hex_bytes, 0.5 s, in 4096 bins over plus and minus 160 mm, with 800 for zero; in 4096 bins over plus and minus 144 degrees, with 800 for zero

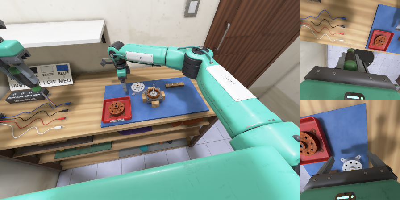R -158 467 528, 0 100 0, -18 1 98, 106. L -417 247 293, 0 100 0, 99 0 16, 29. Base. Head -10 50. Camera 548, 0 77 64, 100 0 0

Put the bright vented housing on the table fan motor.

6727ED7DD8027FF7F20888007FB801800800800FFF800800800800800
